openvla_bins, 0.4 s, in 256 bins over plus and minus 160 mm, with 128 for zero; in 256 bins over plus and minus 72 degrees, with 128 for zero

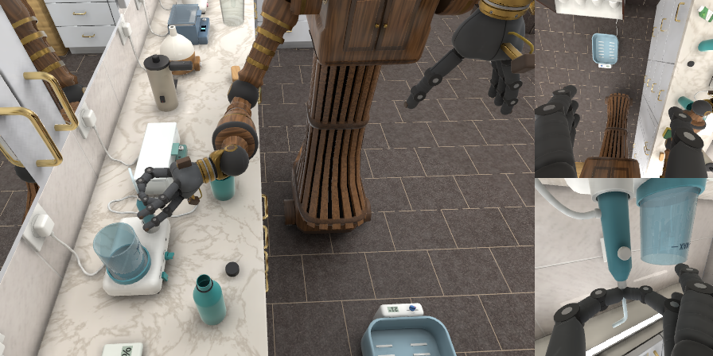R -291 37 819, -89 34 -29, 45 67 -59, 0, tips 0 -10 129, 23 78 145, 0 6 132, -23 78 145. L 315 -132 603, 0 66 76, -100 3 -3, 126, tips 0 76 145, 23 -74 147, 0 -74 147, -23 -74 147. Camera 1699, 0 -65 -76

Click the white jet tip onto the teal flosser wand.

125 120 119 128 128 128 0 128 128 128 128 128 128 128 128 128 128 128 128 123 132 126 128 128 128 255 128 128 128 128 128 128 128 128 128 128 128 128
